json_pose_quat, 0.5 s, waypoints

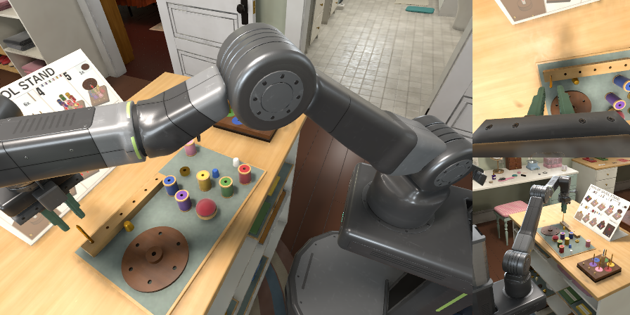R 650 399 125, -1 0 -100, -18 -98 0, 22. Base. Camera 225 498 541, 34 -62 -71, -90 -42 -6
{"arm": {"position": [0.650, 0.399, 0.125], "rotation": [0.002, 0.996, -0.089, -0.002], "gripper": 0.022}, "base": [0.000, 0.000, 0.000]}

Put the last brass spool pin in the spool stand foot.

{"arm": {"position": [0.650, 0.400, 0.071], "rotation": [0.000, 0.996, -0.093, -0.001]}}
